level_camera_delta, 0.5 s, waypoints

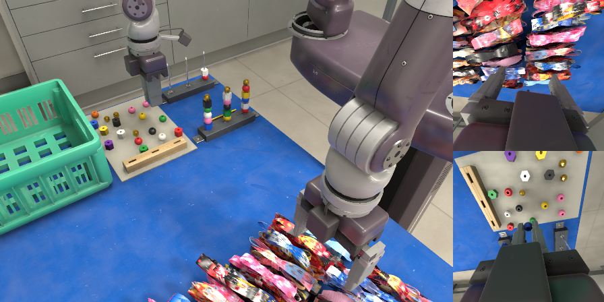R -172 478 698, -1 100 -1, -56 0 83, 17. L 147 459 279, 0 100 0, -56 0 83, 94. Base. Camera 566, 0 68 73, 100 0 0

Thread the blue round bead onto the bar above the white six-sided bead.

R561462601501499499483 L500500500500500500500 B500500500
